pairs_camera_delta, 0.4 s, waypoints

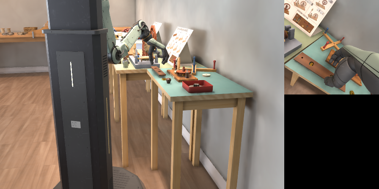R 104 -217 1878, 1 96 29, 99 -6 16, 55, tips 19 19 149, 31 93 150, 8 93 150, -13 49 80. Base. Camera 1216, -1 -96 -29

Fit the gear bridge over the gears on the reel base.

position x=-3 y=+49 z=+26 rotation rx=+0.1 ry=+0.0 rz=+0.1 grip=+1 thumb thumb_x=+0 thumb_y=+0 thumb_z=+0 index index_x=+0 index_y=+0 index_z=+0 middle middle_x=+0 middle_y=+0 middle_z=+0 ring ring_x=+0 ring_y=+0 ring_z=+0 | base forward=+0 left=+0 turn_left=+0.0
